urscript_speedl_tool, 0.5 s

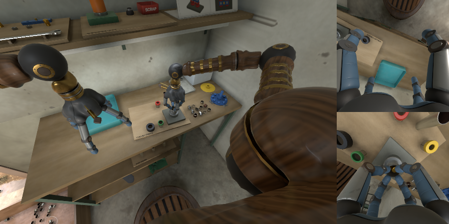R 41 637 571, 0 100 0, 97 0 26, 26, tips 0 -23 178, 23 -1 178, 0 22 178, -22 0 178. L -277 429 282, 4 100 4, 4 4 -100, 195, tips 0 110 179, 110 0 179, 0 -110 179, -110 0 179. Camera 756, 0 77 63, 100 0 0

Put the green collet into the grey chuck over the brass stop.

speedl(in_tool([-0.007, -0.011, -0.018, 0.00, 0.00, 0.07]), a=5) # right
rq_move(184) # right
set_thumb([0.000, -0.027, 0.002]) # right
set_index([0.027, 0.002, 0.001]) # right
set_middle([0.000, 0.027, 0.001]) # right
set_ring([-0.027, 0.000, 0.002]) # right
speedl(in_tool([0.000, 0.000, 0.000, 0.00, 0.00, 0.00]), a=5) # left
rq_move(0) # left
set_thumb([0.000, 0.000, 0.000]) # left
set_index([0.000, 0.000, 0.000]) # left
set_middle([0.000, 0.000, 0.000]) # left
set_ring([0.000, 0.000, 0.000]) # left
